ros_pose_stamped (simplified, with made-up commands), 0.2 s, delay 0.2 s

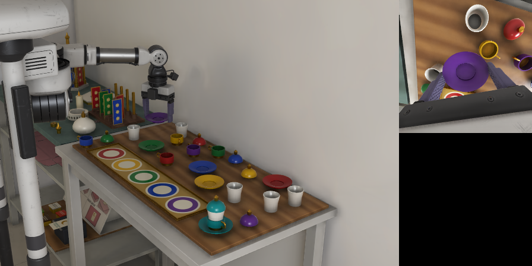R 728 227 871, 0 1 -100, 44 -90 0, 88. Base. Camera -272 -1380 1555, 55 75 -37, 81 -59 1
pose: {position: {x: 0.7285, y: 0.2266, z: 0.8710}, orientation: {x: -0.974, y: -0.228, z: -0.002, w: 0.002}}
gripper: {position: 0.0878}
base: {forward: 0.0000, left: 0.0000, turn_left: 0.000}

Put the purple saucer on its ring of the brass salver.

pose: {position: {x: 0.6858, y: 0.1323, z: 0.8719}, orientation: {x: -0.970, y: -0.244, z: 0.001, w: 0.001}}
gripper: {position: 0.0840}
base: {forward: -0.0002, left: 0.0002, turn_left: 0.000}
